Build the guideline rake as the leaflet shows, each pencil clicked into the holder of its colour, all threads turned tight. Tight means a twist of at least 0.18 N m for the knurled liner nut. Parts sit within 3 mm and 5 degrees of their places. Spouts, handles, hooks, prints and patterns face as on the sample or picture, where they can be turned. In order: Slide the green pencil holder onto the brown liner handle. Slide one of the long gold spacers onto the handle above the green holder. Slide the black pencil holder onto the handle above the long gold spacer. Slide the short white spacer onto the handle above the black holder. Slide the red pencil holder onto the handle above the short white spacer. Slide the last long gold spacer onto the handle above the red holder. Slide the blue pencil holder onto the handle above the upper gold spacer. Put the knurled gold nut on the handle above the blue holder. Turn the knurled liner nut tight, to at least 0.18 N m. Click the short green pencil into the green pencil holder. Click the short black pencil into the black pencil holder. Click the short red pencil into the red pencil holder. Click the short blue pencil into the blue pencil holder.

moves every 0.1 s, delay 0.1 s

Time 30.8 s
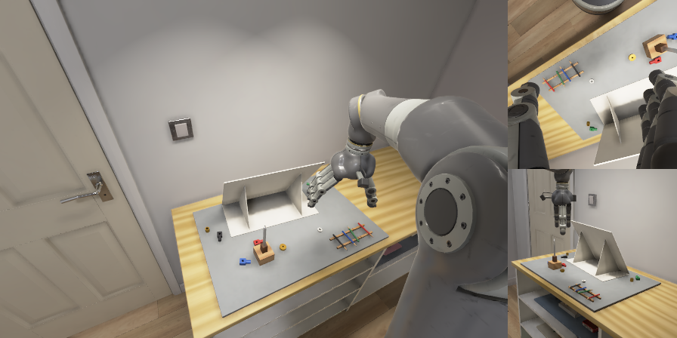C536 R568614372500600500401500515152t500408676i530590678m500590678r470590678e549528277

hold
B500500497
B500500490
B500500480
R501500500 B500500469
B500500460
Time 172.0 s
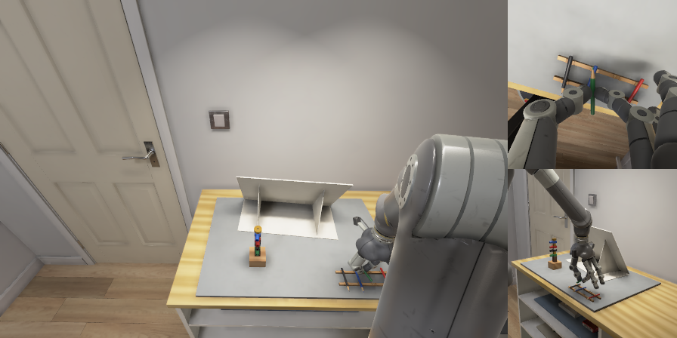C536 R590670347500600501592500540001t500487675i530595676m500512678r470600674e552531287

R476494497500464500500r500496502
R476494498500464500500
R476494498499465500500
R476495497499465501500
R475496497500464501500m500486494r500498501
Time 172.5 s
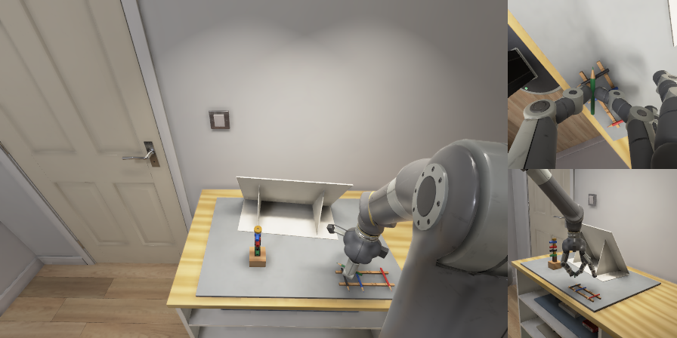C536 R577666346500600500546500589001t500487675i530595676m500512678r470597676e550529279

R475496497500464500500
R475496497500465500500
R476496497500465501500
R476497496499464501500
R476497497499464500500
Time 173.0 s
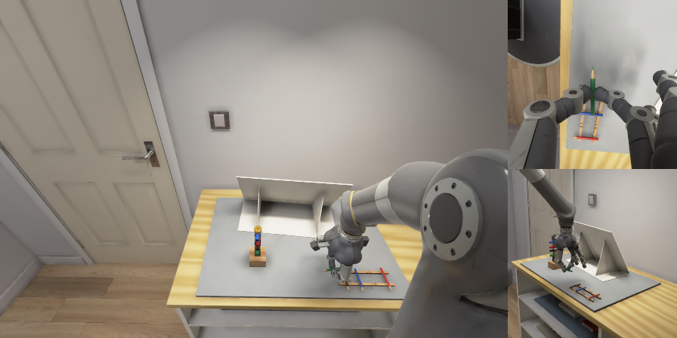C536 R563664344499600500478500598001t500487675i530595676m500512678r470595676e547527274

R475497497500465500500
R475497496500465501500
R475497496500464501500
R475498497500464500500
R475499497500465500500
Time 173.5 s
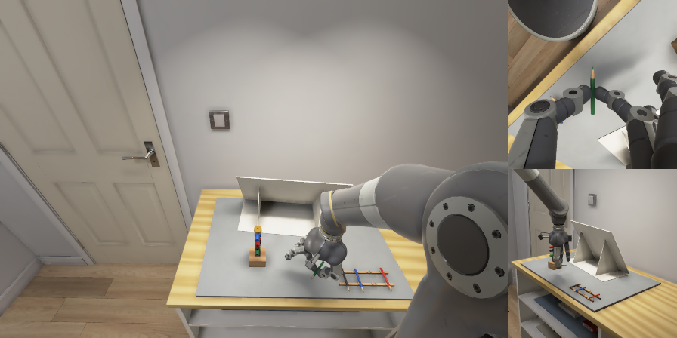C536 R549663342500600500421500561001t500487675i530595676m500512678r470595676e545527270

R475499498500465500500
R474499498499466500500
R467499497499473501500
R459500498500482501500
R450501499500491500500
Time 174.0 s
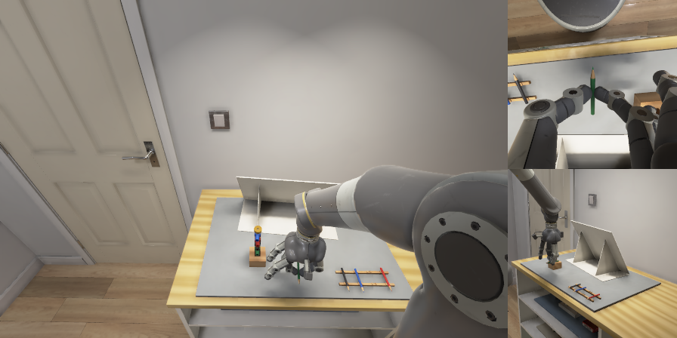C536 R532663340500600499401500511001t500487675i530595676m500512678r470595676e543526269

R445502501500497500500
R448503504
R456504505
R467505508
R478505509
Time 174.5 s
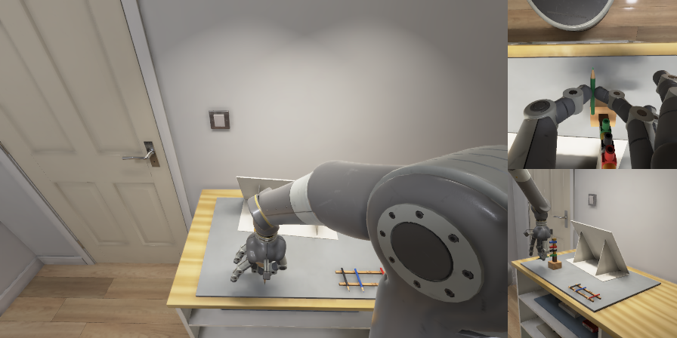C536 R507664343501600499400501508001t500487675i530595676m500512678r470595676e538528278

R489503506
hold
hold
hold
R501500503
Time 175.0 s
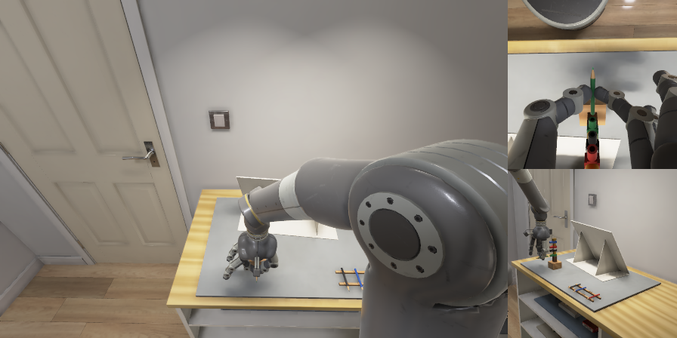C536 R504665344500600499400500508001t500487675i530595676m500512678r470595676e537529280

R501500505
R501500505
R501500505
R501500505
R500500504
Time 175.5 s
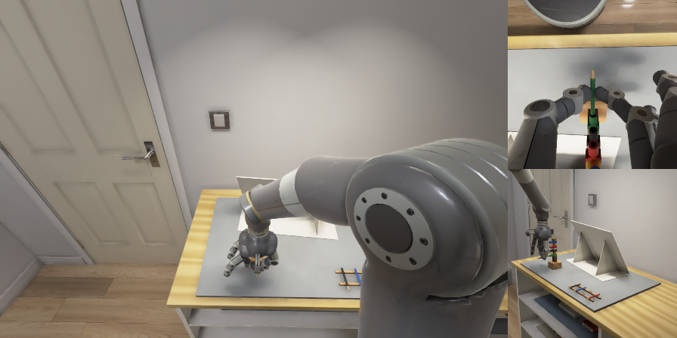C536 R504665347500600499400500508001t500487675i530595676m500512678r470595676e537530282

R500500504
R500499503
R500499502
hold
R500500500
